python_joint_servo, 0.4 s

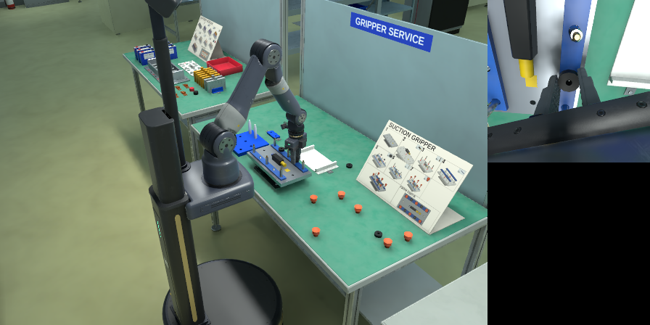R joints -7 45 103 0 32 73, 448 49 90, 0 0 -100, 92 39 0, 28. Torso joints 582. Base. Camera -480 -1325 1140, 37 76 -54, 88 -47 -5
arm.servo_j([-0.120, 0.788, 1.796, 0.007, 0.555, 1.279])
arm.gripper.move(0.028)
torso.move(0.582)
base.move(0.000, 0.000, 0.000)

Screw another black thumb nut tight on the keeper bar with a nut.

arm.servo_j([-0.119, 0.788, 1.795, 0.004, 0.556, 2.198])
arm.gripper.move(0.000)
